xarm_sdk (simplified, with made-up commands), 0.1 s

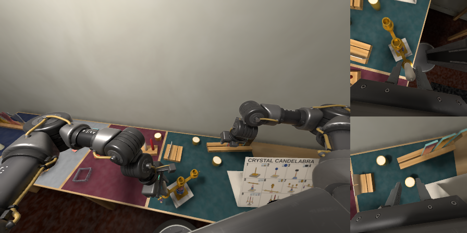R 437 -402 1054, 32 -11 -94, -34 -94 0, 38. L 296 -17 1069, -11 -33 -94, -93 35 -2, 36. Base. Camera 132 -21 1618, 71 -18 -68, -25 -97 0
right.set_servo_cartesian([436.7, -402.2, 1053.8, -179.8, -19.9, -20.1])
right.set_gripper_position(291)
left.set_servo_cartesian([295.6, -17.4, 1068.9, -179.0, -20.2, -111.1])
left.set_gripper_position(280)
base.move(0.0, 0.0, 0.0)

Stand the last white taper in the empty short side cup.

right.set_servo_cartesian([436.1, -402.1, 1053.8, -179.8, -20.0, -20.1])
left.set_servo_cartesian([295.3, -15.4, 1082.8, -179.0, -20.1, -111.1])
base.move(0.2, 0.0, 0.0)
